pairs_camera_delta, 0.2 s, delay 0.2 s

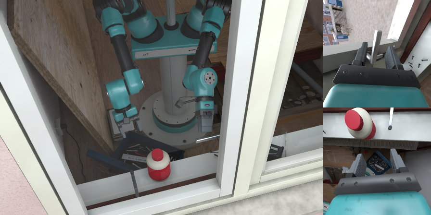R -128 96 1679, 27 87 41, -89 39 -23, 62. L 162 81 1503, 1 100 -7, -11 7 99, 46. Camera 1549, -6 -65 -76

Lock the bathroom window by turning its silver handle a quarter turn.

R: position x=+0 y=+0 z=+0 | L: position x=+0 y=+43 z=-5 rotation rx=+0.0 ry=-0.1 rz=+0.1 grip=-40
